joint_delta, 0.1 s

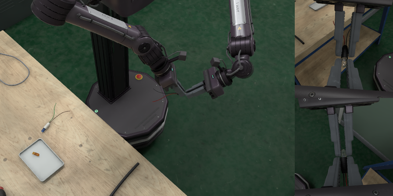R joints -39 132 22 132 -23 -15 -73, 481 -171 159, 53 28 -80, 68 -70 21, 12. L joints 94 0 -125 54 -10 68 -132, 506 -151 150, -51 -65 -57, -67 71 -21, 9. Torso joints 768. Camera 854 -784 1142, -37 42 -83, 72 69 3

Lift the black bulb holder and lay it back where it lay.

R498500500499503499498488 L496499499490502509499497
